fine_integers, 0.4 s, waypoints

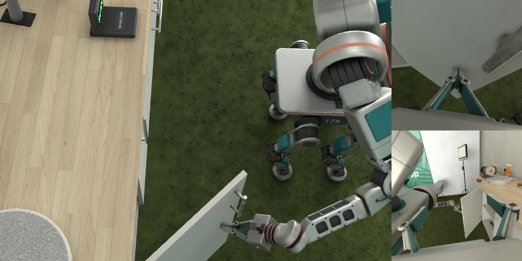R 415 -62 1149, -2 100 -7, 100 3 8, 144. L 454 616 569, 72 -28 -63, -36 -93 1, 0. Camera 600 1116 2196, -2 -47 -88, -100 -2 3
41548,-6151,114855,-12031,-13307,-12177,14388,45371,61630,56904,26568,-4818,12545,0

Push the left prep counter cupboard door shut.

41562,-6151,114861,-12027,-13307,-12176,14394,52471,55748,56904,26724,-4895,12351,15
